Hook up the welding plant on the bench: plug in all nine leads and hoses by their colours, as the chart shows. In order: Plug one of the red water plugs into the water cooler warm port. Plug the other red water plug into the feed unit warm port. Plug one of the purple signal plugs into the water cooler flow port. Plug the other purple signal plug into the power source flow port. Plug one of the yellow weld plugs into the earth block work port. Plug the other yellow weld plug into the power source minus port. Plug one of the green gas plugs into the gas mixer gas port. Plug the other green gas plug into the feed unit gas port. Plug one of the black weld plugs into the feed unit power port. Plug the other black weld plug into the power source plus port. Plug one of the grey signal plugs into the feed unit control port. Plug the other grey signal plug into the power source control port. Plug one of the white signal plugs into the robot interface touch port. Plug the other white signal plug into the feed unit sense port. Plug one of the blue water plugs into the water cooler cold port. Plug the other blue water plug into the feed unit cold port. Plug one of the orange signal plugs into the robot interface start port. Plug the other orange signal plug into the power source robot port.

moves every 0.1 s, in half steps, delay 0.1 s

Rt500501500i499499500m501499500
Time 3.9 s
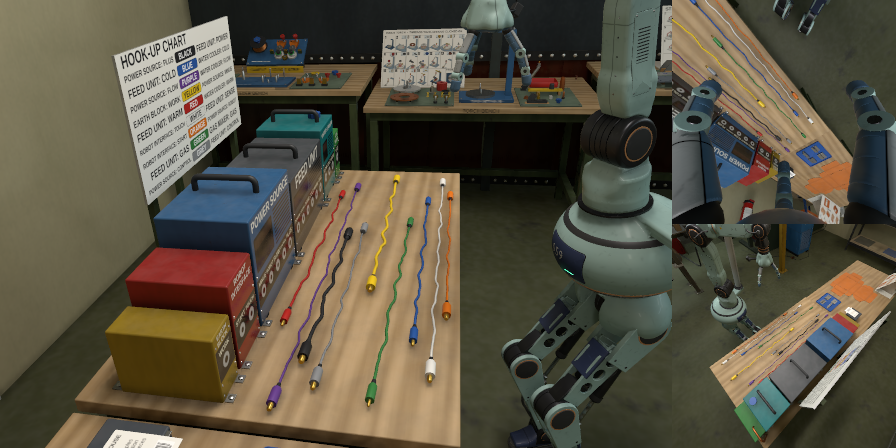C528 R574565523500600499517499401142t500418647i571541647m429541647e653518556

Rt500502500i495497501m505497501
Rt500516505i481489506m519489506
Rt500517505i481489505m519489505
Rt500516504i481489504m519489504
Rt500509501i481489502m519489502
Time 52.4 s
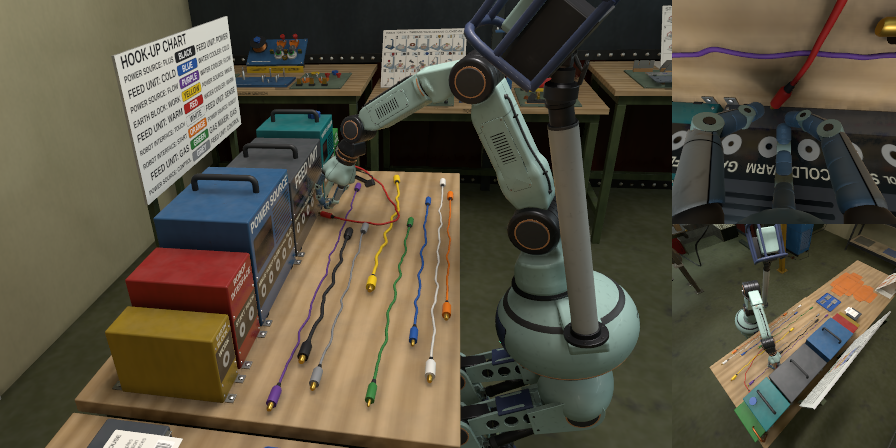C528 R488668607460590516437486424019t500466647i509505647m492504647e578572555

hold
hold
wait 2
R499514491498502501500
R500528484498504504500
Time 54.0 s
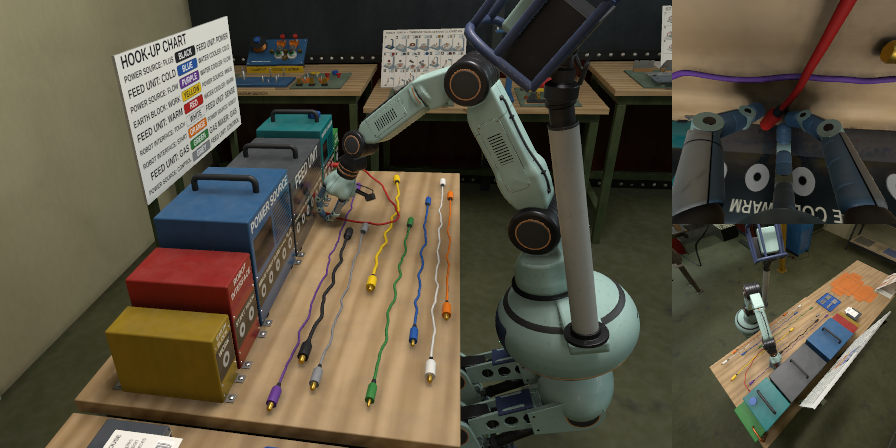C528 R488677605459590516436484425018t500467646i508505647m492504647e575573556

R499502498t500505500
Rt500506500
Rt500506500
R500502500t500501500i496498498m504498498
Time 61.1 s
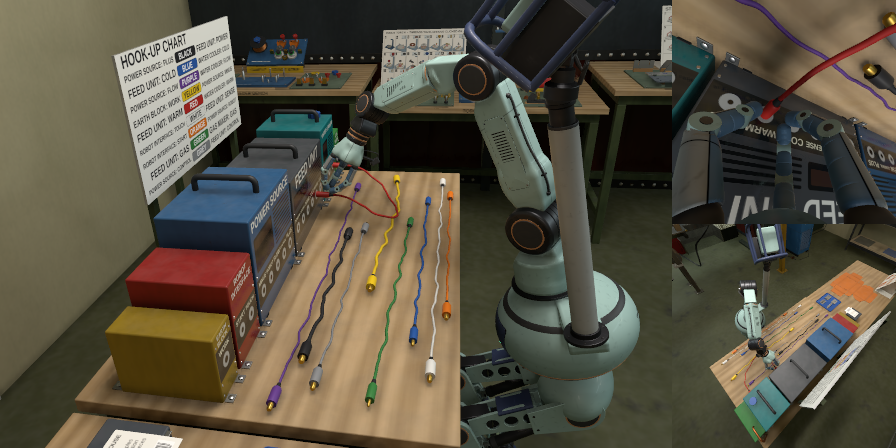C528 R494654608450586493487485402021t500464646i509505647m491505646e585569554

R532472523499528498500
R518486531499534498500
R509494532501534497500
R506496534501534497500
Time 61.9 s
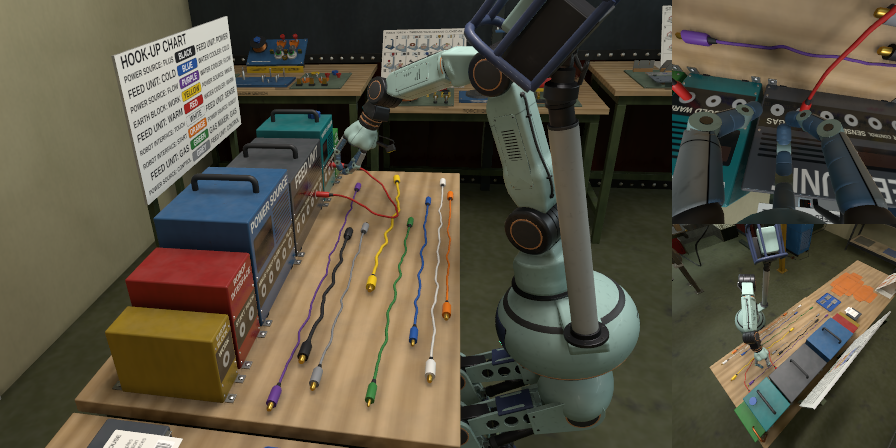C528 R502647621454588515443484419021t500464646i509505647m492505646e588567552

R504500535499536498500
R505502536500536500500
R505504536500536500500
R507506535499534498500
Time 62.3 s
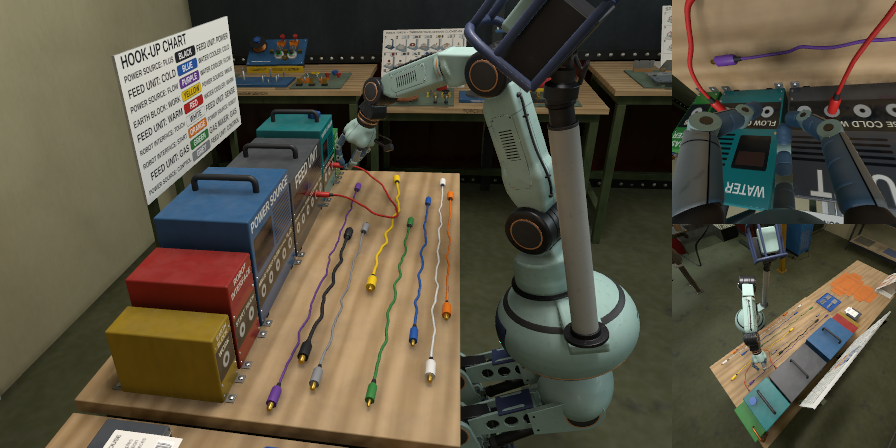C528 R503648630461588526423485438021t500464646i509505647m492505646e586568554

R505506536499536498500
R505508536500536500500
R507510535500536500500
R506512538499536498500
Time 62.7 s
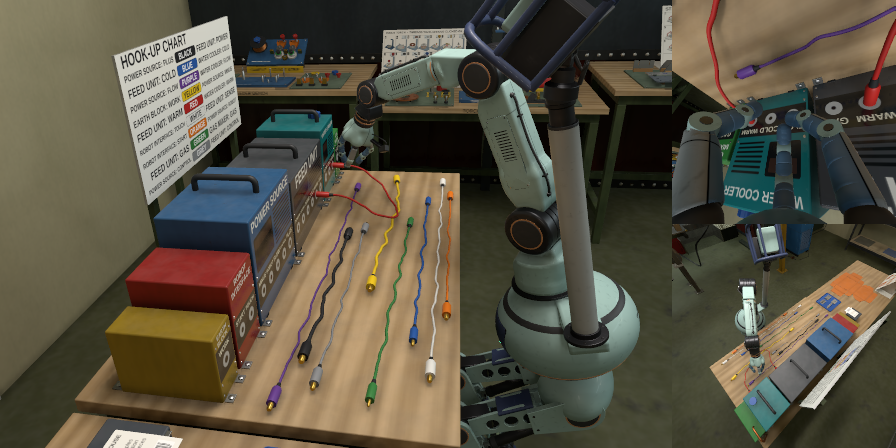C528 R504649637469589534411485458021t500464646i509505647m492505646e583570557

R506512538497536499500
R507514540498536501500
R509514539500534500500
R508514537500534500500
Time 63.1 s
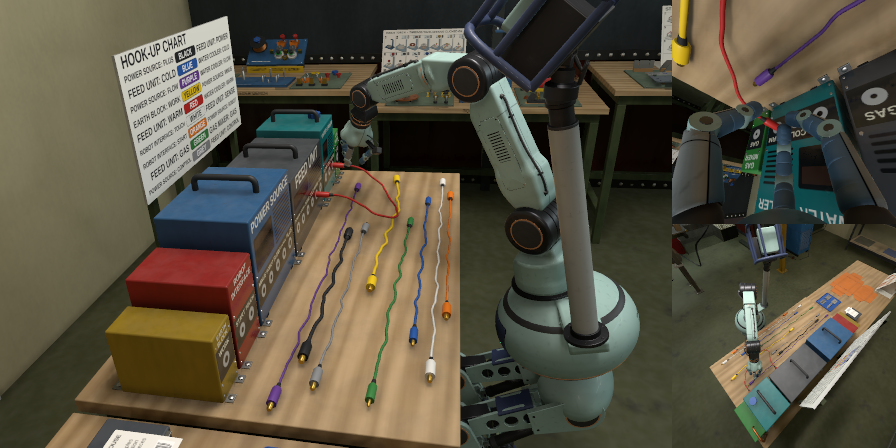C528 R506652645479590539403484484021t500464646i509505647m492505646e579573562

R506516538499536498500
R507526535499532498500
R506534529498526501500
R505538516500516500500
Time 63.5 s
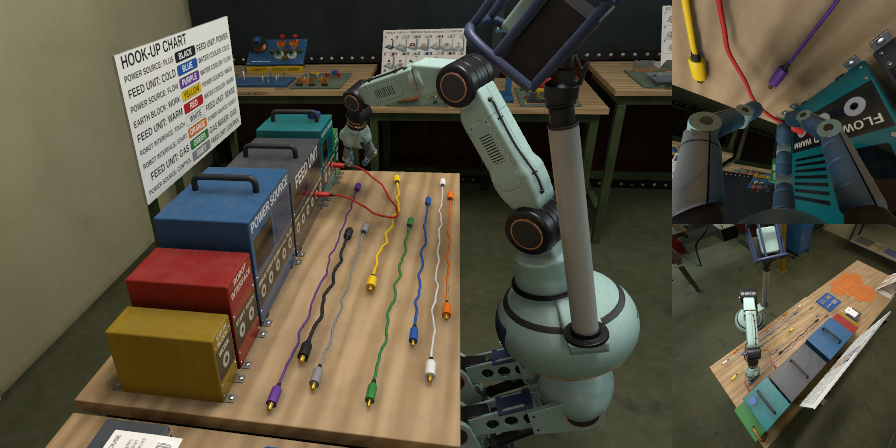C528 R508656654491590542402485510021t500464646i509505647m492505646e573577568

R500538504
R499524498
R500508500
hold
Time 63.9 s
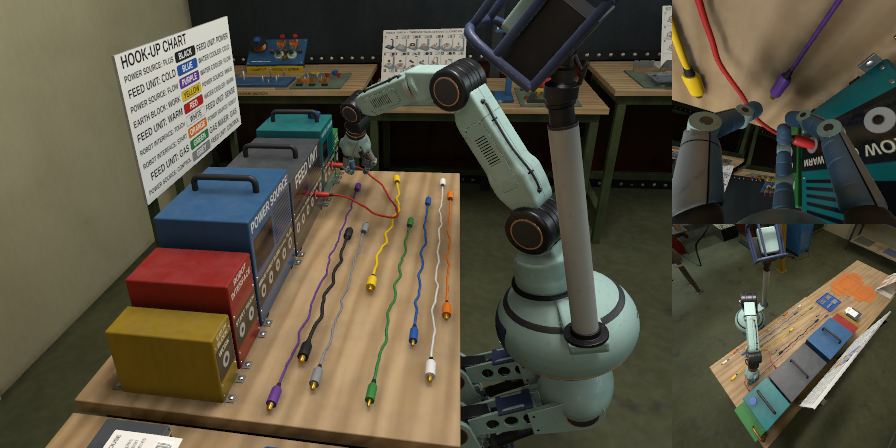C528 R509663656494590543402485517021t500464646i509505647m492505646e571580570

R500500500
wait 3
R492508495499502498500
R488520491497502495500
R491534493
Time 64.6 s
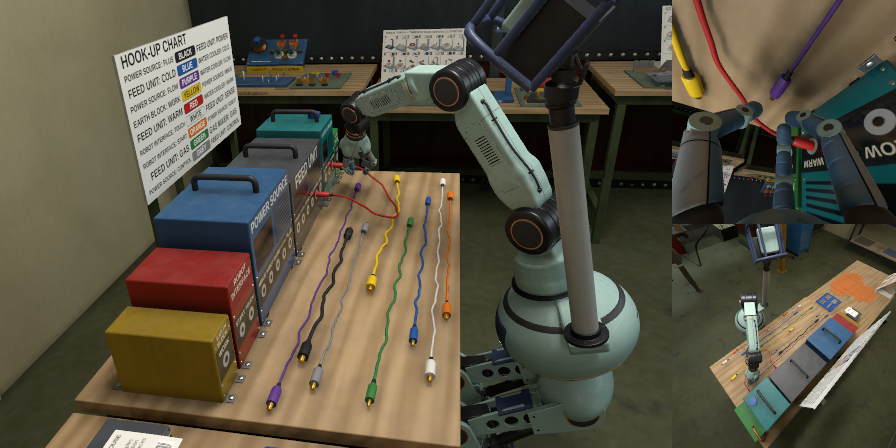C528 R508664655494590542403486517021t500464646i509505647m492505646e570580571

R496544498
R499544498
R500542500
R500532500
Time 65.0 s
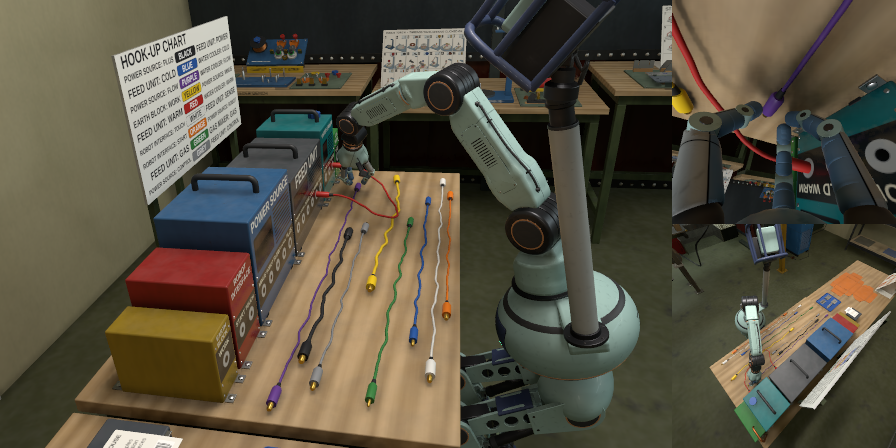C528 R507674654496591541402488518021t500464646i509505647m492505646e566584573

R500522500
R500512500
R500504500
Rt500501500
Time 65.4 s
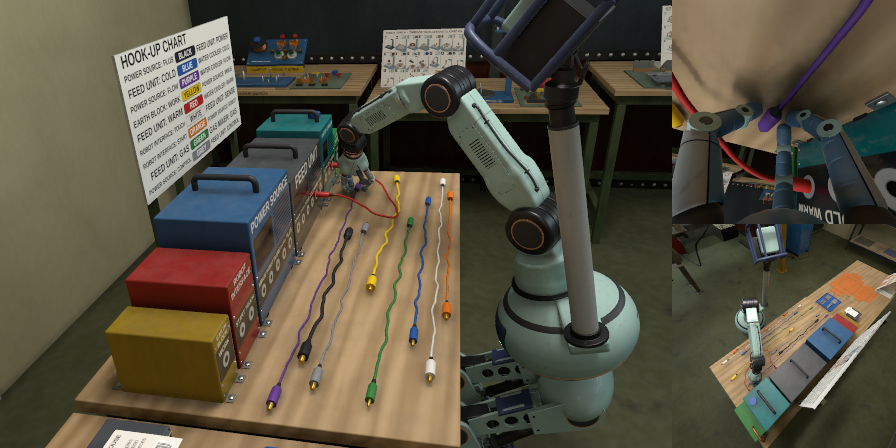C528 R507678654497591542402488518021t500464646i509505647m492505646e566584574

Rt500501501
Rt500504500i495497499m504498500
Rt500504500
R498502501t500505500i495497500m504498500
Rt500505500
Rt500505500i497499499m503499499
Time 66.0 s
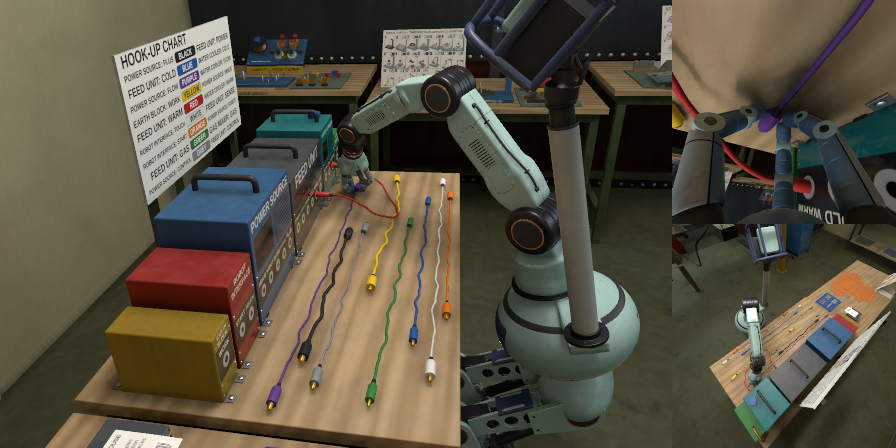C528 R507678654497591542402488518015t500469646i506503648m493503647e566584574

Rt500505500
Rt500505498i489495493m510495494
Rt500516493i476487482m523487483
R499500498t500526487i466481469m533482470
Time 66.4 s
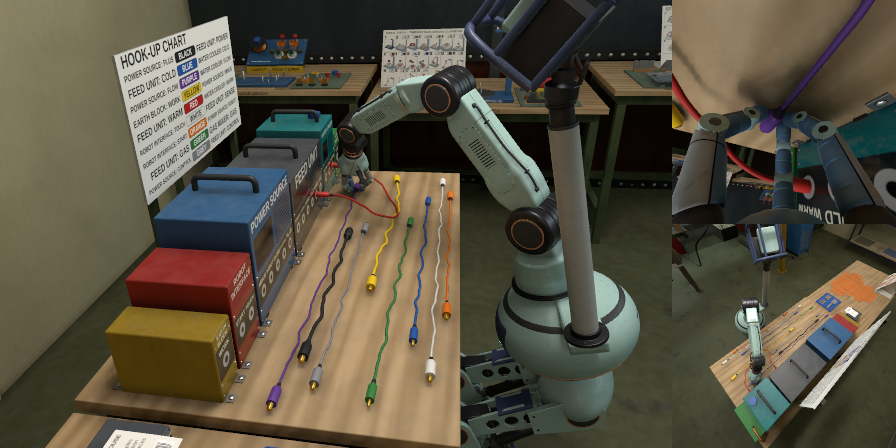C528 R507678654496591542402488518010t500472646i505502647m494502647e566584574

R498486489t500521490i470484475m529485476
R497468483t500519492i473485478m526487479
R499446487
R500428496
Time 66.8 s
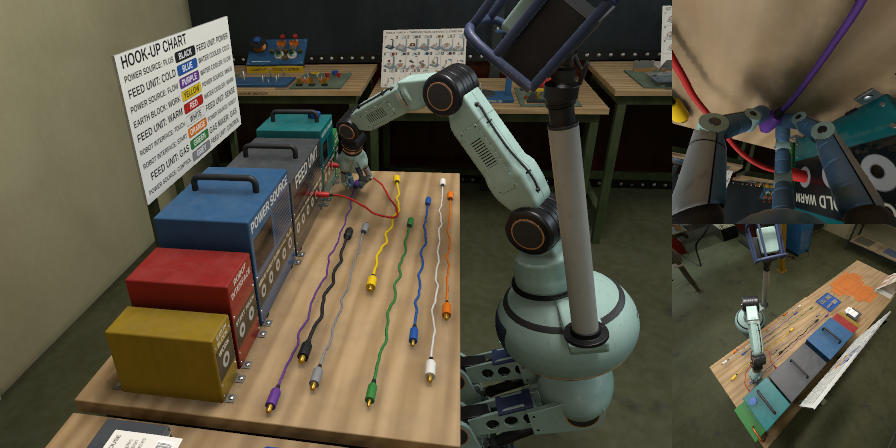C528 R507671652496591542402488518009t500473645i505502647m495501646e568582571

R501422497500494500500
R500428496499486498500
R500452493502476499500
R501480490500468500500
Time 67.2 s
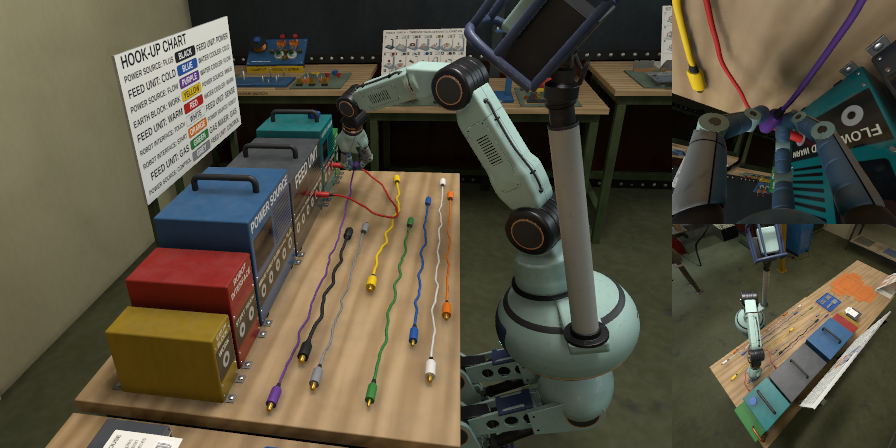C528 R506657651492591541401488507009t500473645i505502647m495501646e572578567

R500492488500466500500
R501496490500464500500
R503496489498462501500
R501496490498464501500
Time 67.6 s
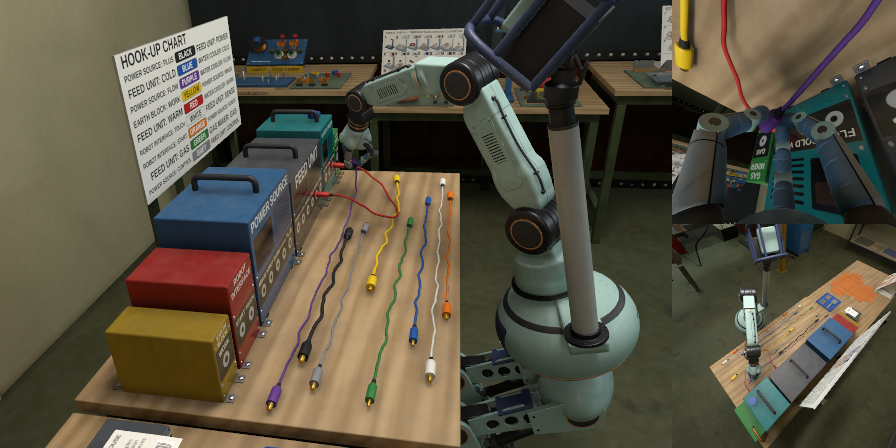C528 R506655649482591538402488483009t500473645i505502647m495501646e575575565

R500496488500464500500
R503496489500464500500
R503498489498464501500
R501498490498464501500
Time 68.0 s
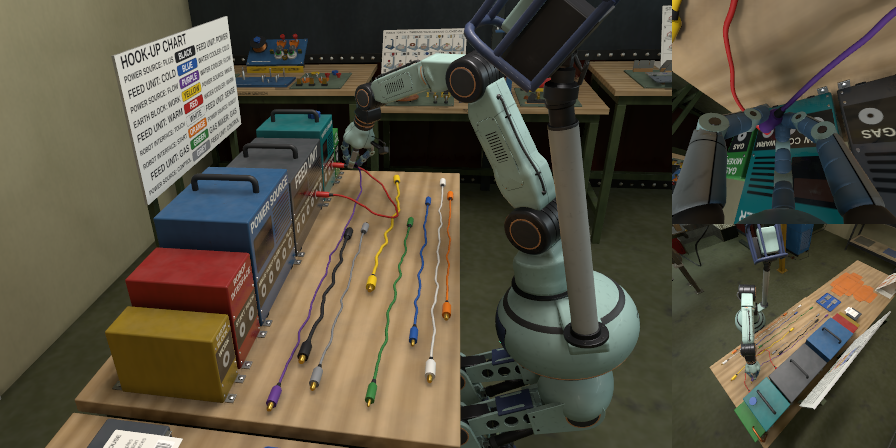C528 R506654646471591530412487454009t500473645i505502647m495501646e579573564

R501500490498464501500
R504502491500464500500
R504502491500464500500
R502504492498462501500
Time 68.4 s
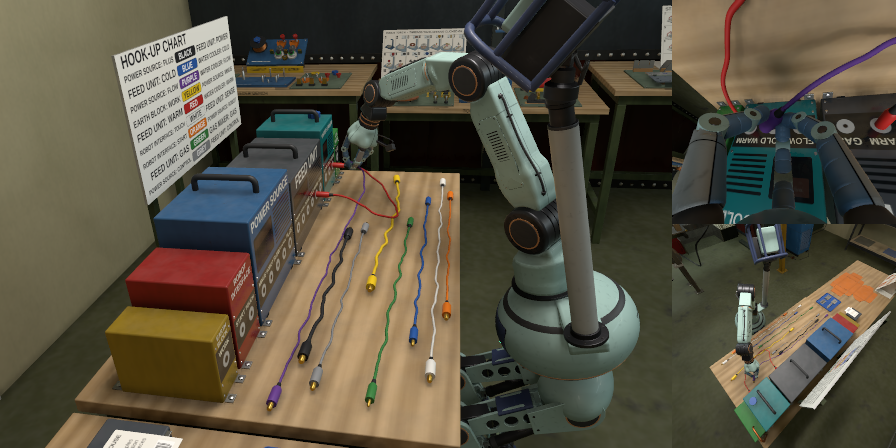C528 R507655643464591522426486434009t500473645i505502647m495501646e580573564

R502506492498462501500
R502504492498462501500
R505504492500464500500
R503506494500464500500
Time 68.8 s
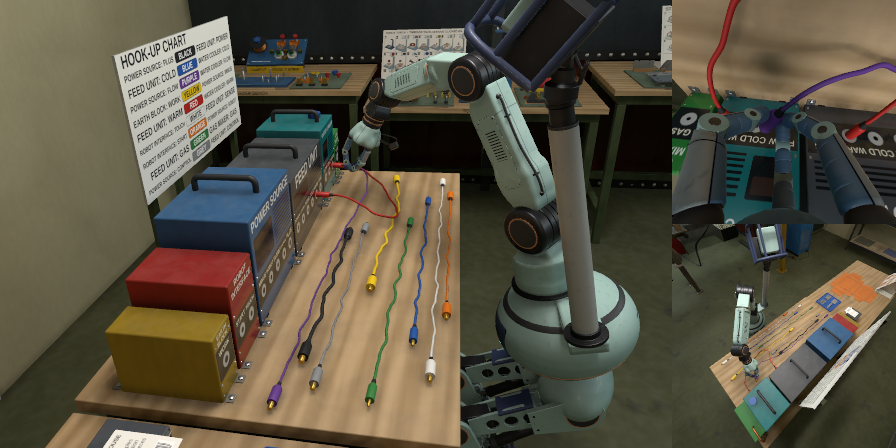C528 R507656641458590509450486414009t500473645i505502647m495501646e580574567

R502508492497464499500
R500510493497464499500
R495514496498468501500
R486522496500472500500
